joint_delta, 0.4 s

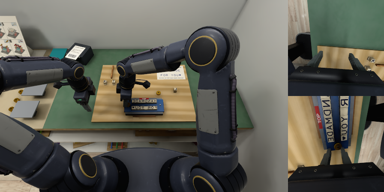R joints -29 53 10 91 -17 51 -41, 401 93 876, -13 14 -98, -99 -2 13, 30. L joints 28 22 28 116 -40 51 -64, 391 260 900, 0 0 -100, 100 0 0, 82. Torso joints 497. Base. Head 0 58. Camera 41 1 1496, 54 0 -84, 0 -100 0

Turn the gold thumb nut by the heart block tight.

R511514498476497505486499 L500501500499500501500500 B500500500
